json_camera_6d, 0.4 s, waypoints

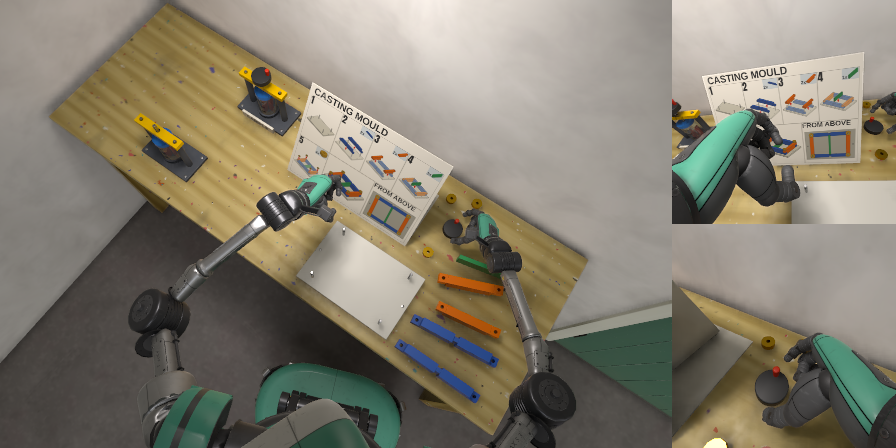R 350 10 1304, -44 7 89, 46 -84 30, 49, tips 15 3 124, 15 91 126, 6 43 74, -10 41 66, -21 39 59. L 3 -48 1126, 44 37 82, -27 92 -27, 19, tips 17 -23 106, 17 -70 108, 6 -43 74, -10 -40 66, -21 -39 59. Base. Camera 1282, 0 -33 -95
{"right": {"position": [0.350, 0.010, 1.304], "rotation": [-0.767, -0.545, -0.338, 0.464, -0.835, 0.295], "gripper": 0.049, "thumb": [0.015, 0.003, 0.124], "index": [0.015, 0.091, 0.126], "middle": [0.006, 0.043, 0.074], "ring": [-0.010, 0.041, 0.066], "little": [-0.021, 0.039, 0.059]}, "left": {"position": [0.003, -0.048, 1.126], "rotation": [0.856, 0.108, -0.505, -0.274, 0.924, -0.267], "gripper": 0.019, "thumb": [0.017, -0.023, 0.106], "index": [0.017, -0.070, 0.108], "middle": [0.006, -0.043, 0.074], "ring": [-0.010, -0.040, 0.066], "little": [-0.021, -0.039, 0.059]}, "base": [0.000, 0.000, 0.000]}

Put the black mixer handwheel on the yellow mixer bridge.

{"right": {"position": [0.339, 0.015, 1.335], "rotation": [-0.767, -0.545, -0.338, 0.464, -0.835, 0.294], "gripper": 0.047, "thumb": [0.015, 0.004, 0.124], "index": [0.015, 0.090, 0.126], "middle": [0.006, 0.043, 0.075], "ring": [-0.010, 0.040, 0.066], "little": [-0.021, 0.039, 0.060]}, "left": {"position": [0.003, -0.048, 1.126], "rotation": [0.856, 0.108, -0.505, -0.274, 0.924, -0.267], "gripper": 0.019, "thumb": [0.017, -0.022, 0.107], "index": [0.017, -0.070, 0.108], "middle": [0.006, -0.043, 0.074], "ring": [-0.010, -0.040, 0.066], "little": [-0.021, -0.039, 0.060]}, "base": [0.000, 0.000, 0.000]}
